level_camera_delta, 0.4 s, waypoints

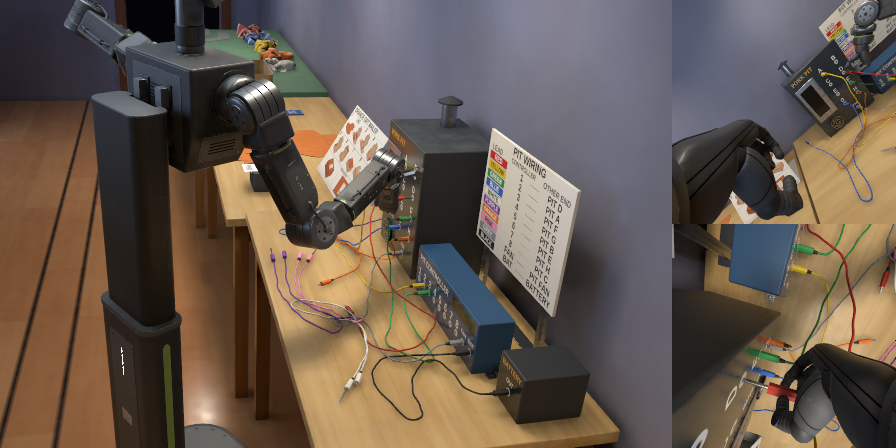R 206 767 1843, 23 30 93, -9 95 -29, 1, tips 12 28 90, 16 47 92, 5 37 53, -9 37 47, -18 35 43. L -250 641 2064, 33 94 7, -92 34 -22, 13, tips 14 -22 90, 14 -58 92, 5 -37 62, -8 -34 55, -18 -33 50. Base. Camera 994, 2 42 91, 100 -5 0

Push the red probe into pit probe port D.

R506497502533500508499t505517491i503483489m500500500r500500500l500500500 L502500500500500500501t500500500i500500500m500500500r500500500l500500500 B500500500
